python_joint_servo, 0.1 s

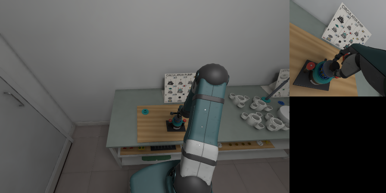R joints 27 46 122 -25 0, 507 -211 934, 1 0 -100, 89 -46 0, 10, tips 5 29 125, 26 63 125, 7 45 76. Torso joints 787. Camera 19 158 1739, 67 -12 -73, -18 -98 0
arm.servo_j([0.472, 0.798, 2.134, -0.440, 0.008])
arm.gripper.move(0.010)
arm.move_thumb(0.005, 0.029, 0.125)
arm.move_index(0.026, 0.063, 0.125)
arm.move_middle(0.007, 0.045, 0.076)
torso.move(0.787)

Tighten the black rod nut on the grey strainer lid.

arm.servo_j([0.472, 0.798, 2.135, -0.440, 0.009])
arm.gripper.move(0.000)
arm.move_thumb(0.019, 0.044, 0.120)
arm.move_index(0.020, 0.049, 0.119)
arm.move_middle(0.007, 0.045, 0.075)
